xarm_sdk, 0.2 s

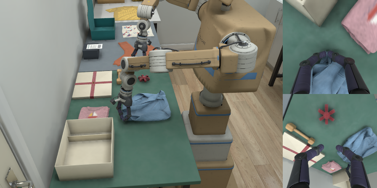R 397 -229 951, 15 15 -98, -71 71 0, 32, tips 0 -25 146, 0 24 146. L 485 105 833, 17 8 -98, 67 -74 5, 1, tips 0 2 145, 0 -16 145. Base. Camera 393 1047 1694, -1 -80 -60, -100 2 -1
right.set_servo_cartesian([397.2, -228.5, 951.0, 179.8, 12.3, -135.0])
right.set_gripper_position(217)
right.move_thumb(0.0, -24.5, 145.8)
right.move_index(0.0, 24.3, 146.2)
left.set_servo_cartesian([485.4, 105.3, 833.1, 176.9, -10.4, 42.9])
left.set_gripper_position(8)
left.move_thumb(0.0, 1.7, 144.9)
left.move_index(0.0, -16.2, 145.0)
base.move(0.0, 0.0, 0.0)

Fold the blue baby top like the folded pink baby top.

right.set_servo_cartesian([397.2, -228.3, 951.0, 179.8, 12.3, -135.0])
right.set_gripper_position(218)
right.move_thumb(0.0, -24.6, 145.8)
right.move_index(0.0, 24.2, 146.2)
left.set_servo_cartesian([485.3, 105.1, 841.6, 177.0, -10.3, 42.9])
left.set_gripper_position(0)
left.move_thumb(0.0, -2.8, 142.6)
left.move_index(0.0, -9.0, 142.8)
